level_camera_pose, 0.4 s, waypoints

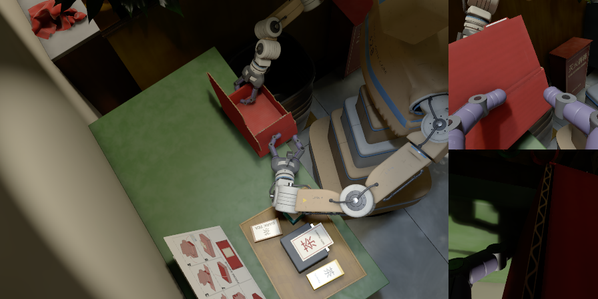R -176 1675 794, -49 77 -41, 66 2 -75, 3, tips 0 -12 143, 0 8 141. L -12 1572 595, 7 28 96, 98 16 -11, 38, tips 0 29 146, 0 -25 146. Base. Camera 2549, -13 93 33, 99 14 0
R456919449451577459566502425003t500500500i500500500 L497893399507528596598516489038t500500500i500500500 B500500500

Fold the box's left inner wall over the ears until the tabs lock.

R457922449452578460567502425000t500525486i500467479 L495896399507542590589537475048i500490501
